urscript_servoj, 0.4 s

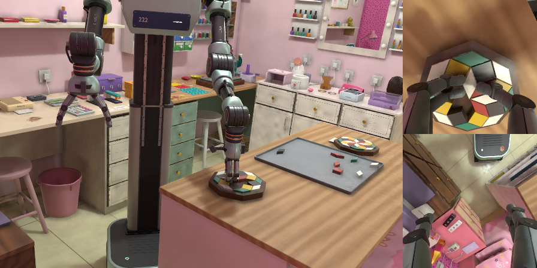R joints 29 7 85 7 -114 -91, 552 -283 241, 0 0 -100, 0 100 0, 126, tips 0 -75 146, 12 74 147, -12 74 147. L joints 30 -3 44 -3 -74 -5, 557 204 32, 0 0 -100, -99 14 0, 16, tips 0 19 130, 12 -15 131, -12 -15 131. Torso joints 931. Base. Camera 1734 -225 629, -91 24 -33, 23 97 8
servoj([0.5004, 0.1205, 1.4906, 0.1154, -1.9907, -1.5826]) # right
rq_move(0) # right
set_thumb([0.000, -0.075, 0.146]) # right
set_index([0.012, 0.074, 0.147]) # right
set_middle([-0.012, 0.074, 0.147]) # right
servoj([0.5301, -0.0588, 0.7729, -0.0533, -1.2996, -0.0928]) # left
rq_move(223) # left
set_thumb([0.000, 0.019, 0.130]) # left
set_index([0.012, -0.015, 0.131]) # left
set_middle([-0.012, -0.015, 0.131]) # left
set_torso([0.931])
set_base([0.000, 0.000, 0.0000])

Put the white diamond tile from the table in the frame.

servoj([0.4996, 0.1203, 1.4927, 0.1151, -1.9915, -1.5824]) # right
servoj([0.4973, -0.0561, 0.8704, -0.0498, -1.3654, -0.1084]) # left
rq_move(204) # left
set_thumb([0.000, 0.023, 0.130]) # left
set_index([0.012, -0.021, 0.131]) # left
set_middle([-0.012, -0.021, 0.131]) # left
set_base([0.000, 0.000, 0.0002])
